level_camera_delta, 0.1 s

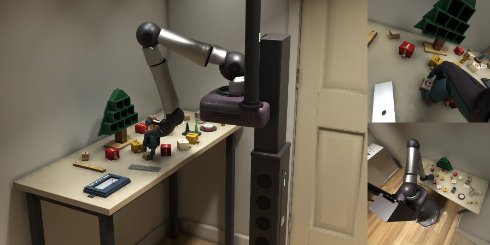R -167 836 2135, -24 97 -8, -53 -7 84, 19, tips 15 23 125, 15 70 126, 6 43 74, -10 40 66, -21 39 59. Base. Camera 863, 0 31 95, 100 1 0

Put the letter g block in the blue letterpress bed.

R500500500500500500483t501516496i502484496m500500497r500500498l500500497 B500500500
